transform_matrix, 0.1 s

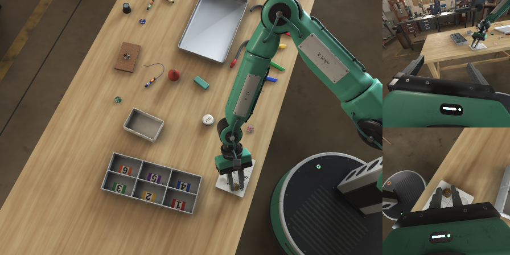R 399 -410 754, 32 63 -71, 89 -45 1, 25. L 455 88 972, 38 -90 -21, -90 -31 -31, 110. Base. Camera 709 -393 1945, -27 -21 -94, -73 69 5
right matrix: 0.311 0.894 0.322 0.399 0.633 -0.448 0.631 -0.410 0.709 0.008 -0.705 0.754; gripper: 0.025
left matrix: -0.218 -0.898 0.381 0.455 -0.305 -0.308 -0.901 0.088 0.927 -0.313 -0.207 0.972; gripper: 0.110
base: 0.000 0.000 0.000

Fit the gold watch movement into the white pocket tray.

right matrix: 0.311 0.894 0.323 0.400 0.633 -0.448 0.631 -0.410 0.709 0.008 -0.705 0.753; gripper: 0.019
left matrix: -0.219 -0.898 0.381 0.455 -0.305 -0.308 -0.901 0.088 0.927 -0.314 -0.206 0.972
